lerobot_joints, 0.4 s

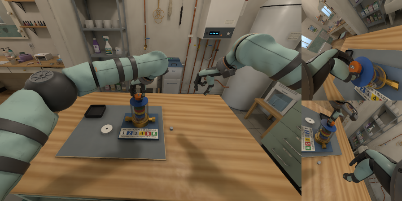R joints 88 68 -52 93 116 -85 37, 568 -197 241, 0 0 -100, 82 57 0, 17, tips 12 19 104, 13 59 105, 5 37 62. L joints 110 28 -81 65 124 -137 164, 596 72 189, -1 1 -100, -53 -85 0, 27, tips 11 -21 104, 19 -61 105, 4 -59 105. Torso joints 237. Base. Head 1 28. Camera 155 4 488, 81 2 -59, 2 -100 0
{"right_j1.pos": 87.9, "right_j2.pos": 68.4, "right_j3.pos": -52.4, "right_j4.pos": 93.5, "right_j5.pos": 115.9, "right_j6.pos": -85.3, "right_j7.pos": 36.6, "right_grip.pos": 21, "right_thumb_x.pos": 12.5, "right_thumb_y.pos": 18.6, "right_thumb_z.pos": 104.0, "right_index_x.pos": 12.7, "right_index_y.pos": 59.1, "right_index_z.pos": 105.1, "right_middle_x.pos": 5.5, "right_middle_y.pos": 36.5, "right_middle_z.pos": 62.5, "left_j1.pos": 109.8, "left_j2.pos": 27.8, "left_j3.pos": -80.8, "left_j4.pos": 65.4, "left_j5.pos": 123.7, "left_j6.pos": -137.4, "left_j7.pos": 164.3, "left_grip.pos": 33, "left_thumb_x.pos": 10.6, "left_thumb_y.pos": -20.7, "left_thumb_z.pos": 103.9, "left_index_x.pos": 19.1, "left_index_y.pos": -60.7, "left_index_z.pos": 105.3, "left_middle_x.pos": 3.8, "left_middle_y.pos": -59.3, "left_middle_z.pos": 104.7, "t1.pos": 236.9, "forward.pos": 0.0, "left.pos": 0.0, "turn_left.pos": 0.0, "pan.pos": 1.4, "tilt.pos": 28.4}

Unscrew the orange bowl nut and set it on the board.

{"right_j1.pos": 87.9, "right_j2.pos": 67.9, "right_j3.pos": -52.6, "right_j4.pos": 92.9, "right_j5.pos": 115.6, "right_j6.pos": -85.3, "right_j7.pos": 36.4, "right_grip.pos": 21, "right_thumb_x.pos": 12.7, "right_thumb_y.pos": 19.3, "right_thumb_z.pos": 103.9, "right_index_x.pos": 12.8, "right_index_y.pos": 60.0, "right_index_z.pos": 104.9, "right_middle_x.pos": 5.5, "right_middle_y.pos": 36.5, "right_middle_z.pos": 62.6, "left_j1.pos": 121.3, "left_j2.pos": 13.0, "left_j3.pos": -114.2, "left_j4.pos": 37.1, "left_j5.pos": 157.4, "left_j6.pos": -134.6, "left_j7.pos": 173.8, "left_grip.pos": 14, "left_thumb_x.pos": 21.3, "left_thumb_y.pos": -62.0, "left_thumb_z.pos": 81.5, "left_index_x.pos": 17.1, "left_index_y.pos": -30.2, "left_index_z.pos": 92.7, "left_middle_x.pos": 3.5, "left_middle_y.pos": -44.3, "left_middle_z.pos": 99.8, "t1.pos": 237.5, "forward.pos": 0.0, "left.pos": -0.2, "turn_left.pos": 0.0, "pan.pos": 1.4, "tilt.pos": 28.4}
